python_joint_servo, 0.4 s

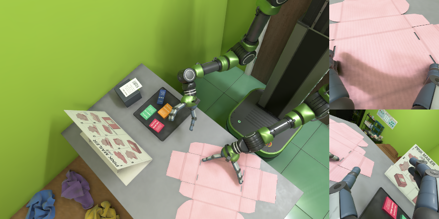R joints 18 7 99 52 -87 -7, 658 -223 174, 91 37 -19, 39 -63 67, 110, tips 0 -64 146, 12 63 147, -12 63 147. L joints -19 9 77 28 -29 82, 678 56 7, 77 19 -61, 21 -98 -5, 126, tips 0 103 127, 12 -102 129, -12 -103 128. Torso joints 654. Base. Camera 953 141 1304, -23 -38 -90, -70 70 -12
right.servo_j([0.312, 0.116, 1.727, 0.916, -1.522, -0.130])
right.gripper.move(0.110)
right.move_thumb(0.000, -0.064, 0.146)
right.move_index(0.012, 0.063, 0.147)
right.move_middle(-0.012, 0.063, 0.147)
left.servo_j([-0.324, 0.152, 1.345, 0.480, -0.514, 1.438])
left.gripper.move(0.126)
left.move_thumb(0.000, 0.103, 0.127)
left.move_index(0.012, -0.102, 0.129)
left.move_middle(-0.012, -0.103, 0.128)
torso.move(0.654)
base.move(0.000, 0.000, 0.000)

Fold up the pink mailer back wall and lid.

right.servo_j([0.304, 0.139, 1.637, 0.915, -1.464, -0.270])
right.gripper.move(0.106)
right.move_thumb(0.000, -0.059, 0.147)
right.move_index(0.012, 0.059, 0.148)
right.move_middle(-0.012, 0.059, 0.148)
left.servo_j([-0.320, 0.124, 1.364, 0.534, -0.521, 1.375])
left.move_index(0.012, -0.103, 0.128)
